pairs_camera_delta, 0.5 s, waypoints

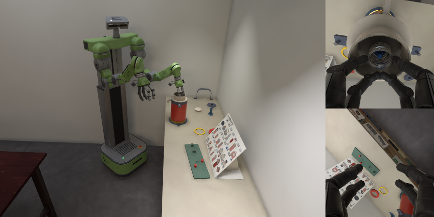R -104 -72 1460, 27 94 21, -64 2 77, 64, tips 19 -40 146, 18 40 146, -18 40 146, -18 -40 146. L 168 -128 1882, 25 83 50, -7 -50 86, 44, tips 19 31 147, 18 -29 147, -18 -5 147, -18 8 146. Base. Camera 1086, 2 -87 -49

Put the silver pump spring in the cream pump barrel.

R: position x=+0 y=+1 z=+0 grip=+1 thumb thumb_x=+0 thumb_y=+0 thumb_z=+0 index index_x=+0 index_y=+0 index_z=+0 middle middle_x=+0 middle_y=+0 middle_z=+0 ring ring_x=+0 ring_y=-1 ring_z=+0 | L: position x=+0 y=+1 z=-1 rotation rx=+0.2 ry=+0.0 rz=+0.0 grip=+21 thumb thumb_x=+0 thumb_y=+13 thumb_z=-1 index index_x=+0 index_y=-14 index_z=+0 middle middle_x=+0 middle_y=-20 middle_z=+0 ring ring_x=+0 ring_y=+20 ring_z=+0 | base forward=+0 left=+0 turn_left=+0.0
